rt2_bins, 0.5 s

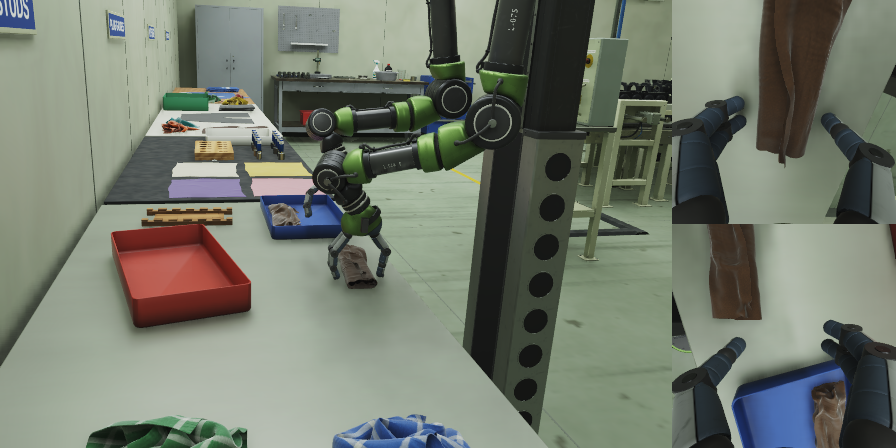R 331 -156 906, 25 32 -91, 97 -9 24, 85, tips 0 -52 145, 12 51 147, -12 50 147. L 306 64 841, 2 0 -100, -100 6 -2, 85, tips 0 51 146, 12 -51 146, -12 -50 147. Base. Camera 637 1257 1316, -22 -93 -29, -98 21 4

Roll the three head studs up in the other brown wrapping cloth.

0 128 128 128 128 128 128 83 128 128 128 128 128 128 128 128 128 128 128 128 128 129 128 105 128 122 127 128 135 127 128 134 127 128 128 128
